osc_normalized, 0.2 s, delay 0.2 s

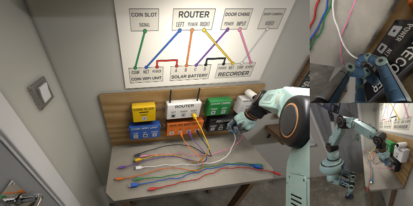R 550 -294 876, 29 6 -96, 96 -2 29, 13, tips 0 28 100, 7 -4 142, -6 -3 142. Base. Head -8 34. Camera 68 198 1428, 82 -11 -56, -13 -99 0

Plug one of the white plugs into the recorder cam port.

[0.019, -0.001, 0.000, -0.028, -0.004, 0.000, 0.72, 0.000, 0.000, 0.000, 0.000, 0.000, 0.000, 0.000, 0.000, 0.000, 0.000, 0.000, 0.000, 0.000, 0.000]
